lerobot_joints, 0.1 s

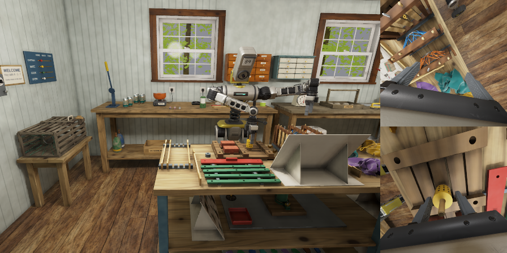R joints 95 10 -110 83 -83 72 -20, 453 -1 913, 0 0 -100, 100 2 0, 56. L joints 140 82 -123 104 -80 105 -111, 362 430 1096, 0 0 -100, -74 68 0, 110. Torso joints 436. Base. Camera 1784 -455 1403, -96 3 -28, 2 100 1
{"right_j1.pos": 95.2, "right_j2.pos": 9.7, "right_j3.pos": -109.9, "right_j4.pos": 83.2, "right_j5.pos": -82.5, "right_j6.pos": 71.9, "right_j7.pos": -19.7, "right_grip.pos": 51, "left_j1.pos": 140.1, "left_j2.pos": 81.8, "left_j3.pos": -122.9, "left_j4.pos": 104.3, "left_j5.pos": -79.6, "left_j6.pos": 104.7, "left_j7.pos": -110.8, "left_grip.pos": 100, "t1.pos": 435.8, "forward.pos": 0.0, "left.pos": 0.0, "turn_left.pos": 0.0}

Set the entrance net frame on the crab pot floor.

{"right_j1.pos": 98.9, "right_j2.pos": 12.5, "right_j3.pos": -108.5, "right_j4.pos": 86.4, "right_j5.pos": -80.1, "right_j6.pos": 74.5, "right_j7.pos": -20.1, "right_grip.pos": 51, "left_j1.pos": 139.5, "left_j2.pos": 80.5, "left_j3.pos": -122.4, "left_j4.pos": 102.9, "left_j5.pos": -79.1, "left_j6.pos": 104.6, "left_j7.pos": -101.6, "left_grip.pos": 100, "t1.pos": 435.9, "forward.pos": 0.0, "left.pos": 0.0, "turn_left.pos": 0.0}
